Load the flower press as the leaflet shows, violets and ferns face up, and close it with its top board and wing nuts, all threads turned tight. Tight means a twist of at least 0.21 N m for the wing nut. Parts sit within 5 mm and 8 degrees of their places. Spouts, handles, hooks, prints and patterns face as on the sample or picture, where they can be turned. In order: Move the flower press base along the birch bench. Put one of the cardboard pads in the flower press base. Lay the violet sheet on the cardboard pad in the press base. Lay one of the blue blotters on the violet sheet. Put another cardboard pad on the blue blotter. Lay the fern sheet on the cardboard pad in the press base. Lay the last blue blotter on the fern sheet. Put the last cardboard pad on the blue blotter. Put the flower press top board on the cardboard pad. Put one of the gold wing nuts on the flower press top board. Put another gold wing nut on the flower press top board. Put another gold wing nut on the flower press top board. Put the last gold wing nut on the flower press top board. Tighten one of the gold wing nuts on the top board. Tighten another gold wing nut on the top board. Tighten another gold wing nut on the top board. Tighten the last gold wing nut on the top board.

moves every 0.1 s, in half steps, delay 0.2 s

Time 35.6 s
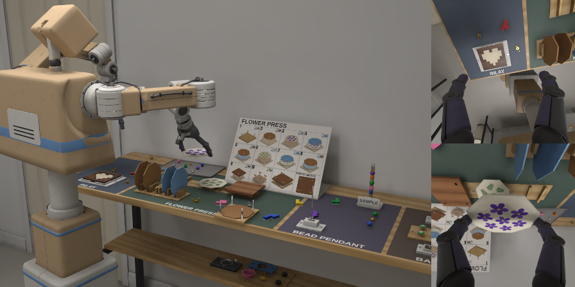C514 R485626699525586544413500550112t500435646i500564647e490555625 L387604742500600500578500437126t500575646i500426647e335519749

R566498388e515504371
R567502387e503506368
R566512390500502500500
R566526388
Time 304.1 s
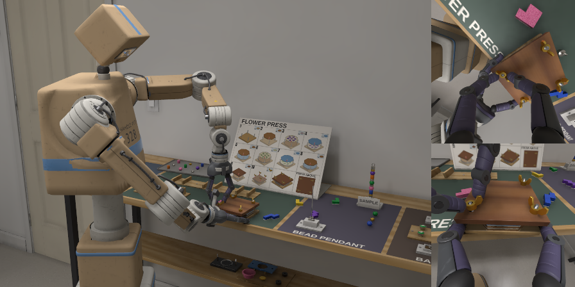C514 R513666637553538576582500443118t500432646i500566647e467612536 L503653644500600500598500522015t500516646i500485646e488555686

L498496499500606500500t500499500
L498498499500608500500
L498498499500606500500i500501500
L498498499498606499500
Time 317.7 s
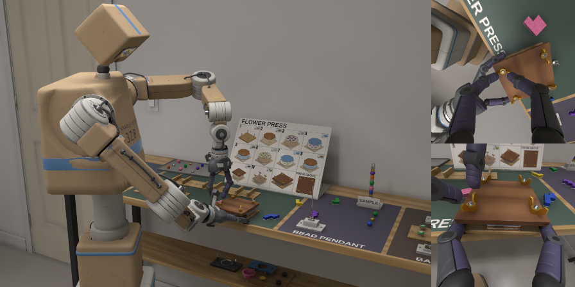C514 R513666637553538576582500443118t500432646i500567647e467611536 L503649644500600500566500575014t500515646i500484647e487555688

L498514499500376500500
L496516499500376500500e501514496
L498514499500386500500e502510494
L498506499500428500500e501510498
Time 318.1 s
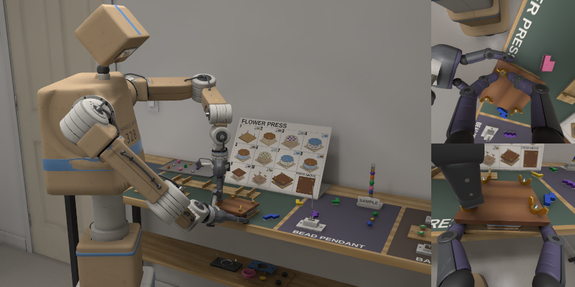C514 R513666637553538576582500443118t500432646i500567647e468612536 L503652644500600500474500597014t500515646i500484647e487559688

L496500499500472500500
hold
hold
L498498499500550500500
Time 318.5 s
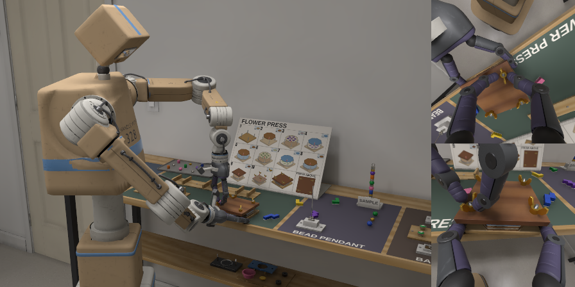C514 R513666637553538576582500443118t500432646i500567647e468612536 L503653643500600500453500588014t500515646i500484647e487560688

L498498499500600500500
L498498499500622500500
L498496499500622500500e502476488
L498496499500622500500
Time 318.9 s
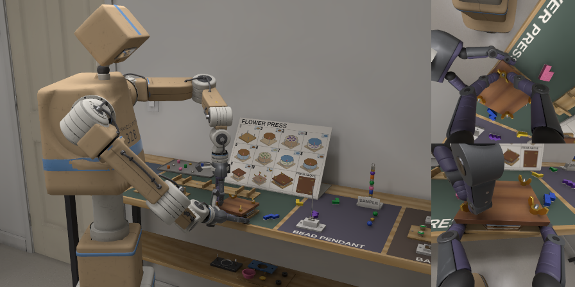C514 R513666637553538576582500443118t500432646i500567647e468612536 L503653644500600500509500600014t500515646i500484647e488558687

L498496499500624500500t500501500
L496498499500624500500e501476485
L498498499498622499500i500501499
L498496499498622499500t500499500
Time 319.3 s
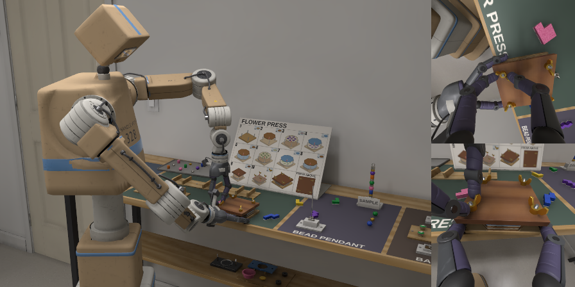C514 R513666637553538576582500443118t500432646i500567647e468611536 L503653644500600501582500557016t500516646i500484647e488552685

L498496499500622500500i500502499
L498498499501624498500
L498498499501622498500
L496496499500624500500e500500500
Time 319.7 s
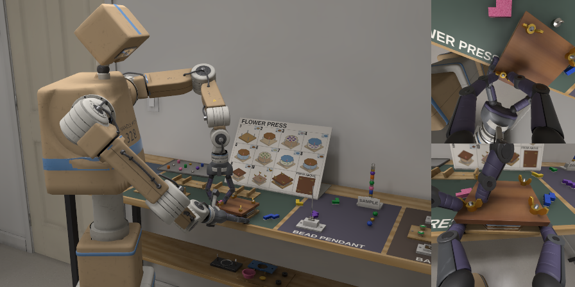C514 R513666637553538576582500443118t500432646i500567647e467611536 L503653644500600500596500472015t500516646i500484647e488548682

L496496499500626500500
L498498499500622500500t500499499e500506504
L498498499500622500500i500502500
L497498501500620500500e500504504
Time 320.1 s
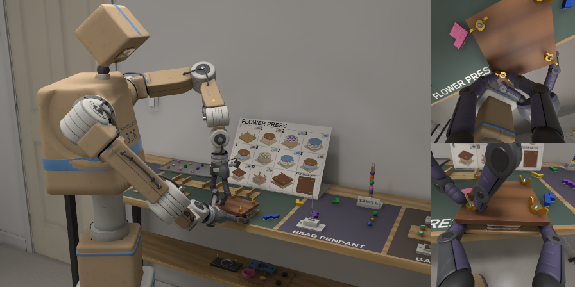C514 R513666637553538576582500443118t500432646i500567647e468612536 L503653643500600500537500407015t500516646i500484647e488548682

L498496499500606500500
L498496499500526500500i500502499
L498492499500434500500i500502499
L497488501500386500500
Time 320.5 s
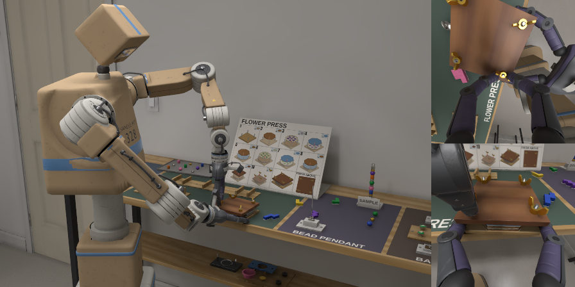C514 R513666637553538576582500443118t500432646i500567647e467611536 L503653643500600500478500402015t500516646i500485647e488548682

L497486501500378500500i500500501
L498484499500378500500t500500501i500499501
L496484499500378500500
L496486499500376500500e499512504
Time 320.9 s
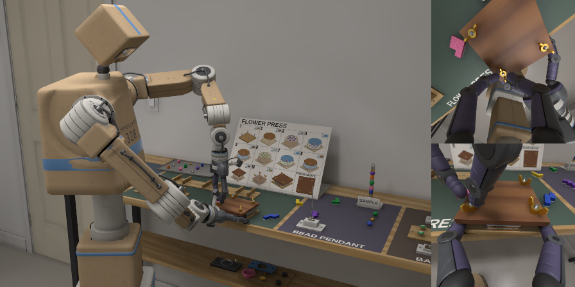C514 R513666637553538576582500443118t500432646i500567647e468611536 L503651644500600500558500418013t500515646i500485647e487551686

L496490499502376501500e501504498
L498494499502378501500e502508501
L498496499500376500500
L498498499500378500500
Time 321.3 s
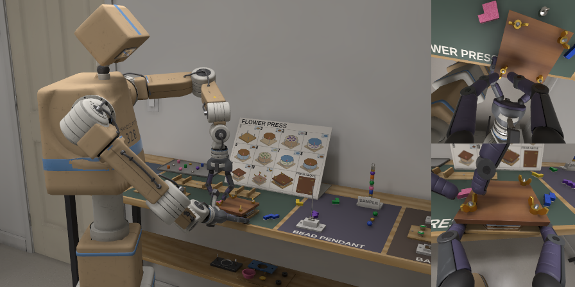C514 R513666637553538576582500443118t500432646i500567647e468611536 L503649644500600500600500495013t500515646i500485647e487553687

Re499502502 L498498499500378500500e501506498
L498498499500378500500
L497500497500376500500e501500496
Re499496504 L498506499500378500500e502506494
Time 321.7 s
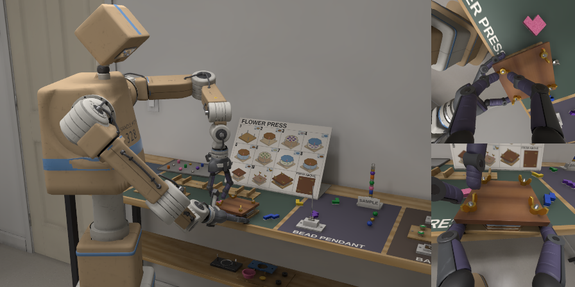C514 R513666637553538576582500443118t500432646i500567647e467612536 L503649644500600500567500574013t500515646i500485647e487555688

L498512499500376500500
L496518499500376500500
L498514499500392500500
L498508499500474500500
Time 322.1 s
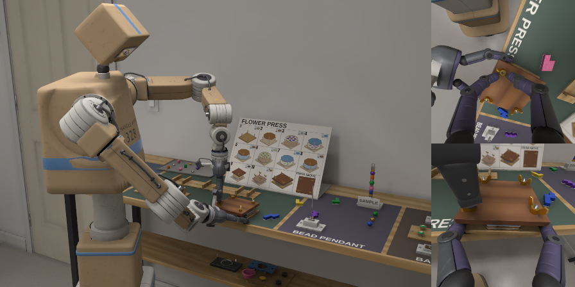C514 R513666637553538576582500443118t500432646i500567647e467611536 L503652643500600500486500599013t500515646i500485647e487559688

L498500499500564500500
L496498499500614500500
L498496499500624500500
L498496499500622500500
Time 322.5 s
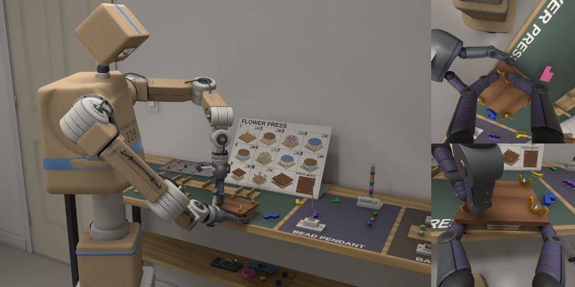C514 R513666637553538576582500443118t500432646i500567647e467611536 L503653644500600500509500600013t500515646i500485647e487560688

L498498499500624500500t500500499e503472486
L498498499500620500500
L498496499500622500500i500500499
L496496499500622500500
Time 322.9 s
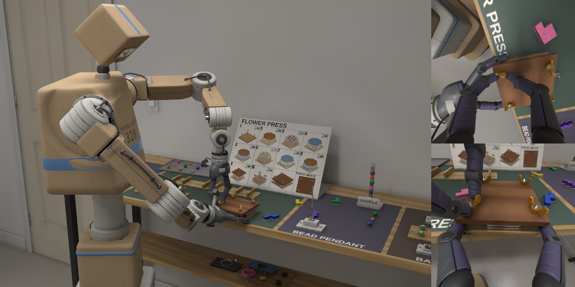C514 R513666637553538576582500443118t500432646i500567647e467612536 L503653644500600501583500556015t500516646i500485647e488555686

L496498499498622499500
L498496499498622499500
L498496499500624500500e500476483
L498498499501622498500i500501500
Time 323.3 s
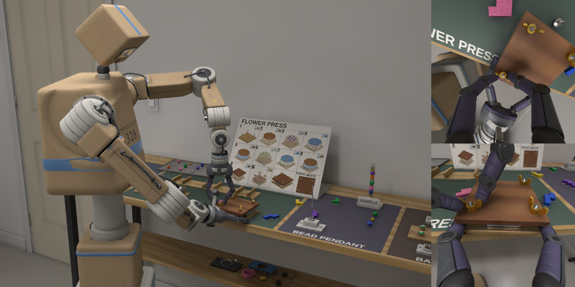C514 R513666637553538576582500443118t500432646i500567647e467612536 L503653644500600500596500471015t500516646i500484646e488551684

L498498499501624498500e500488496
Rt500522504i500467503 L496496499500622500500e500500500
L497496501500622500500t500499500
L498498499500624500500i500502500e500502504
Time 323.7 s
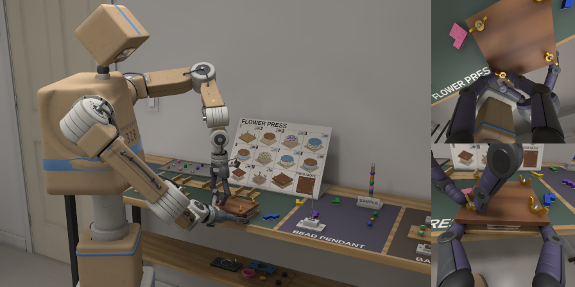C514 R513666637553538576582500443118t500432646i500567647e467612536 L503653643500600500538500408015t500516646i500484647e488548682

L498498499500608500500
L498496499500524500500
L498492499500434500500
L498488499500388500500
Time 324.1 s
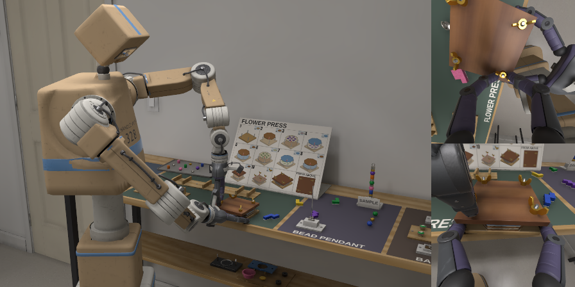C514 R513666637553538576582500443118t500432646i500567647e467612536 L503653644500600500487500401014t500516646i500485647e488548682

L497486501500380500500i500500499
L497484501500376500500i500499500
L496484499500378500500
L496486499500378500500e500508506
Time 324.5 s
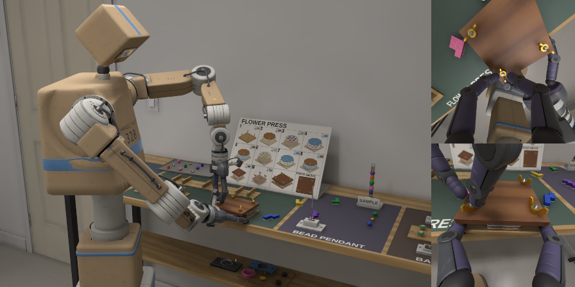C514 R513666637553538576582500443118t500432646i500567647e467612536 L503651644500600500568500426013t500515646i500485646e487551686

L498492499502378501500e501508498
L498494499502376501500e501512498
L498496499500378500500
L498496499500378500500e500514504
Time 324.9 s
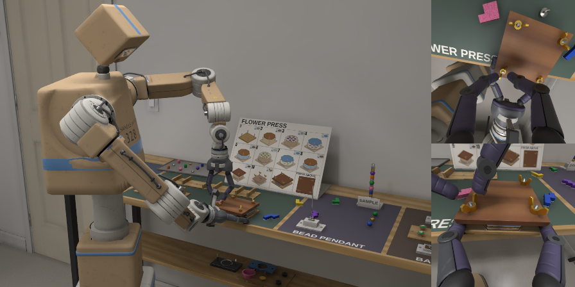C514 R513666637553538576582500443118t500432646i500567647e467612536 L503649644500600500600500506014t500515646i500485647e487554687

L496498499500378500500e502506501
L497498497500378500500
Re501500503 L498500499500378500500e501502496
L498508499500376500500
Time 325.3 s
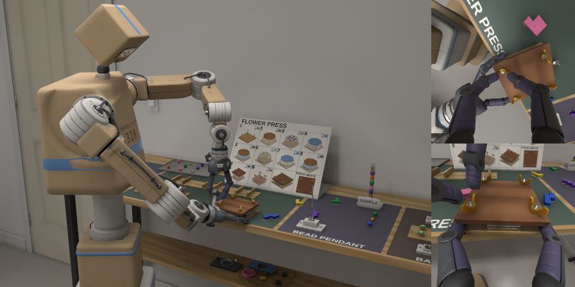C514 R513666637553538576582500443118t500432646i500567647e467612536 L503649643500600500559500581014t500515646i500485647e487556688

L498512499500380500500
L498516499500376500500e501520498
L498514499500386500500e503506493
L498508499500426500500
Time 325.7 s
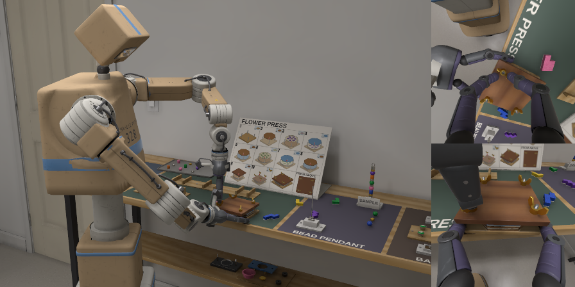C514 R513666637553538576582500443118t500432646i500567647e467612536 L503653644500600500475500597014t500515646i500485647e487559688

L496500499500470500500
hold
hold
L498498499500550500500
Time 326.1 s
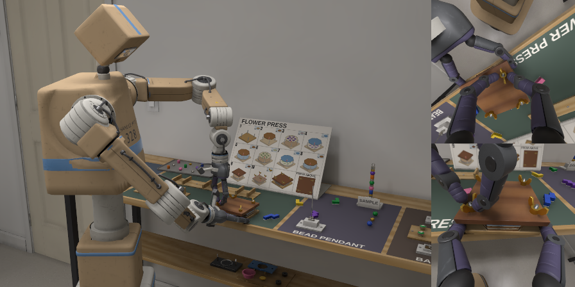C514 R513666637553538576582500443118t500432646i500567647e467612536 L503653643500600500454500589014t500515646i500485647e487559688

L498498499500600500500
L498498499500622500500
L497498501500624500500e504476491
L498496499500622500500
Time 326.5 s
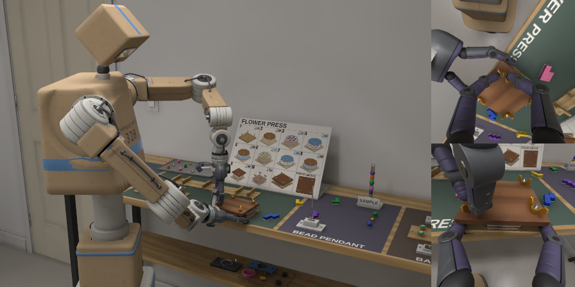C514 R513666637553538576582500443117t500432646i500567647e467611536 L503654643500600500509500600014t500515646i500485647e488557687

L498496499500620500500
L496498499500624500500
L496498499500624500500e501474487
L498496499500624500500t500501500
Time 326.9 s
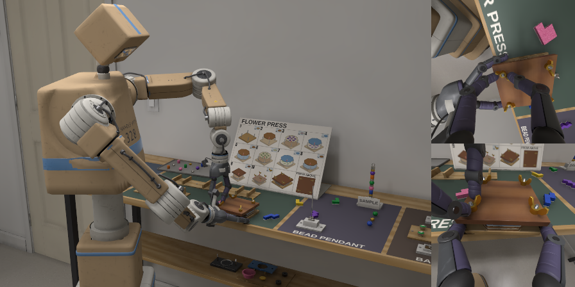C514 R513666637553538576582500443118t500432646i500567647e467611536 L503654644500600500588500547015t500516646i500484647e488553685

L498496499500624500500t500501500i500501499
L498496499498624499500t500499500e500492496
L496498499498624499500t500499500
L498498499500622500500i500502500e501502498
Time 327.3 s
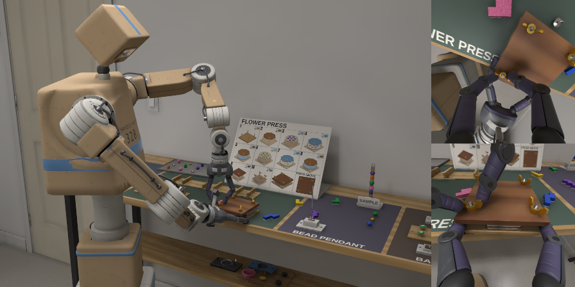C514 R513666637553538576582500443118t500432646i500567647e467612536 L503653644500600500596500471016t500517646i500484647e488548682

L498498499501624498500
L497498501500624500500e500500500
L497496501500622500500e500504500
L498498499500624500500t500499500i500502500
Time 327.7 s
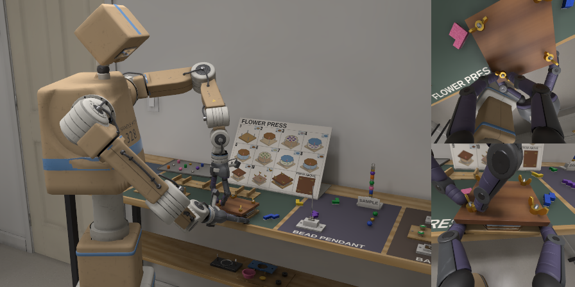C514 R513666637553538576582500443117t500432646i500567647e467611536 L503654644500600500538500408015t500516646i500484647e488547682

L498498499498608499500i500502499e500508504
L498494499500526500500
L498492499500434500500t500498499i500502499
L496488499500388500500
